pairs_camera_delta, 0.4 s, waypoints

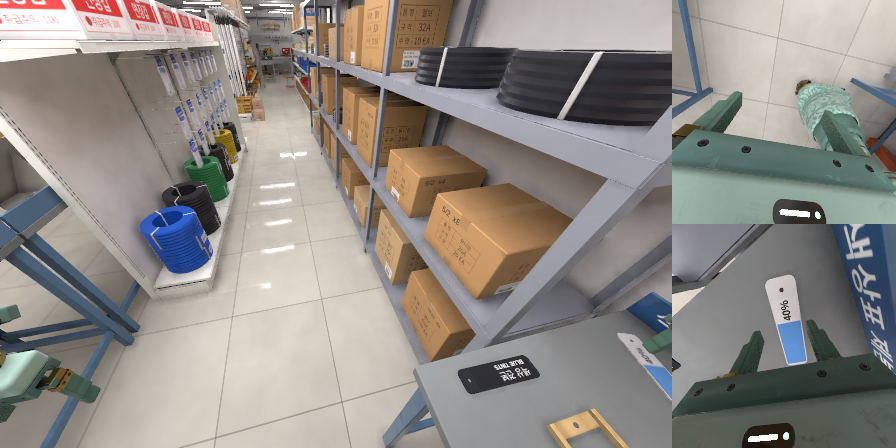R 719 268 480, -1 78 63, 99 8 -9, 60. L -463 287 359, 0 78 63, 98 -13 15, 110. Base. Head -11 39. Camera 576, 0 -78 -63

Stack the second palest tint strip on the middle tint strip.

R: position x=+4 y=+50 z=+23 rotation rx=-0.1 ry=+1.2 rz=+0.6 | L: position x=+0 y=+0 z=+0
